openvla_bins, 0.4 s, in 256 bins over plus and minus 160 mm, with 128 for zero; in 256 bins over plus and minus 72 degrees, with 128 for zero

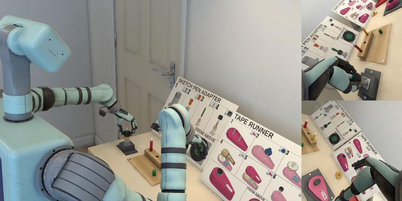R 128 188 1182, 0 92 38, 75 -25 61, 81, tips 13 -10 103, 18 89 104, 3 90 105. L -105 142 1659, -1 92 40, -100 -1 1, 24, tips 12 -20 104, 20 -56 105, 5 -57 105. Camera 851, 0 -92 -38

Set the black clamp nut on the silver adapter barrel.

128 128 128 128 128 128 255 128 128 128 128 128 128 128 128 128 128 136 130 128 128 128 27 128 128 128 128 128 128 128 128 128
